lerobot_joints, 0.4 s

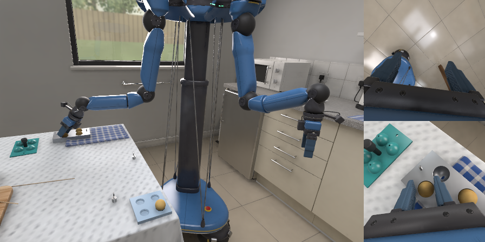R joints 68 1 87 -21 -55 -145, 202 -690 46, -6 -63 -78, -100 10 0, 40. L joints 37 10 105 1 -111 -147, 420 468 156, 8 4 -100, 94 -35 6, 94. Torso joints 723. Base. Camera 1206 16 526, -94 -6 -34, -8 100 5
{"right_j1.pos": 67.9, "right_j2.pos": 1.2, "right_j3.pos": 87.3, "right_j4.pos": -21.2, "right_j5.pos": -54.7, "right_j6.pos": -145.4, "right_grip.pos": 42, "left_j1.pos": 37.1, "left_j2.pos": 10.5, "left_j3.pos": 104.8, "left_j4.pos": 1.0, "left_j5.pos": -110.6, "left_j6.pos": -146.9, "left_grip.pos": 100, "t1.pos": 722.5, "forward.pos": 0.0, "left.pos": 0.0, "turn_left.pos": 0.0}

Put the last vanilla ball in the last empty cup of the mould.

{"right_j1.pos": 67.6, "right_j2.pos": -0.5, "right_j3.pos": 95.7, "right_j4.pos": -18.5, "right_j5.pos": -60.3, "right_j6.pos": -150.4, "right_grip.pos": 49, "left_j1.pos": 37.2, "left_j2.pos": 10.5, "left_j3.pos": 104.8, "left_j4.pos": 1.1, "left_j5.pos": -110.6, "left_j6.pos": -147.0, "left_grip.pos": 100, "t1.pos": 722.5, "forward.pos": 0.0, "left.pos": -0.1, "turn_left.pos": 0.0}
